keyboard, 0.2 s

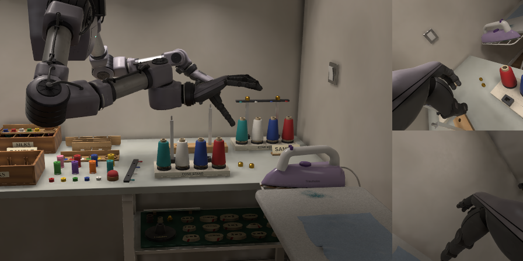R 131 285 1313, 82 57 -10, 57 -81 10, 96, tips 15 -12 123, 26 105 124, 5 106 125, -16 106 122, -40 102 103. L 52 440 2100, 12 99 -5, -98 13 17, 42, tips 15 -18 124, 23 -76 125, 5 -75 125, -11 -40 66, -27 -38 59. Base. Camera 704, 0 26 96, 100 -1 0

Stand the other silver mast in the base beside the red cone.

L> d8 r2 w26 q8
